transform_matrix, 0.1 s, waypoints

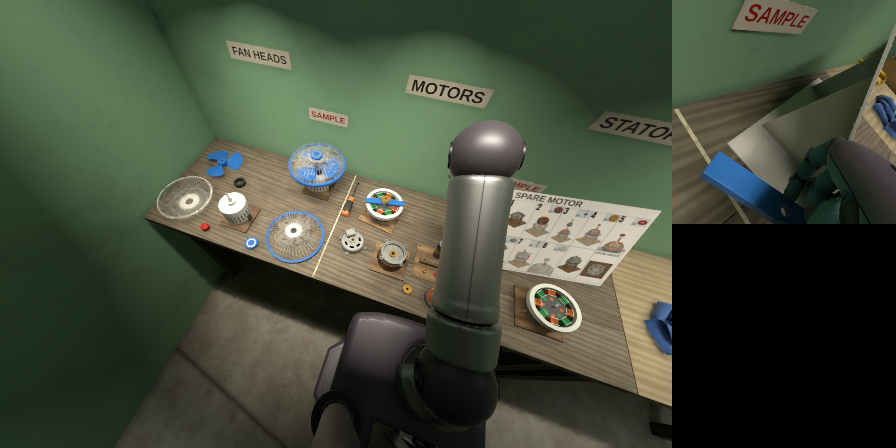R 597 -112 113, 0 0 -100, 40 -92 0, 8, tips 17 31 106, 18 64 108, 6 45 63, -10 42 57, -22 41 51. Base. Camera 8 177 873, 49 17 -85, 33 -94 0
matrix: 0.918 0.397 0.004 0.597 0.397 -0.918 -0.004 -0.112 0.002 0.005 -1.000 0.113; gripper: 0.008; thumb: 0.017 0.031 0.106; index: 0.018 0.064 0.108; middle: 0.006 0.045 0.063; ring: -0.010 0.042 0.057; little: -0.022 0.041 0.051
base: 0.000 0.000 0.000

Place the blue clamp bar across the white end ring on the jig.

matrix: 0.718 0.696 0.002 0.539 0.696 -0.718 0.000 -0.145 0.002 0.001 -1.000 0.165; gripper: 0.000; thumb: 0.018 0.035 0.104; index: 0.018 0.058 0.105; ring: -0.010 0.043 0.056; little: -0.021 0.041 0.051
